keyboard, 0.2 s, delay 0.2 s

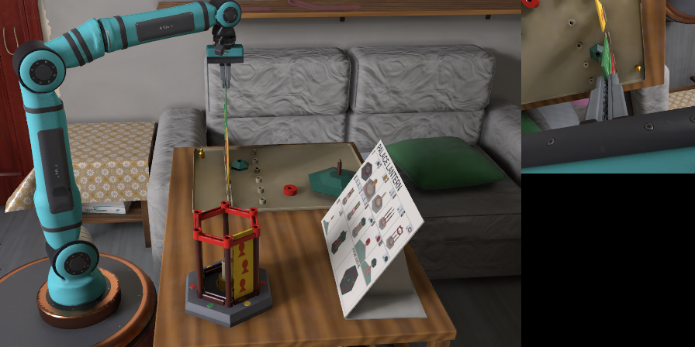R -107 611 1788, 0 100 0, -100 0 -9, 3. Base. Camera 931, 0 46 89, 100 0 0

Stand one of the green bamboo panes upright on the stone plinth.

> r35 s26 e6 x3
